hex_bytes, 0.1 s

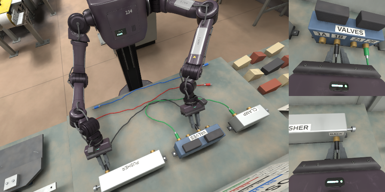R -260 723 90, 19 74 -64, -93 -8 -37, 14. L 189 725 273, 18 73 -66, -92 -10 -37, 22. Base. Camera 783, -9 84 54, 99 10 0

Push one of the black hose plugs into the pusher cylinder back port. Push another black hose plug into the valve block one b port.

800800800800800800FFF7F97FB801800800800FFF800800800
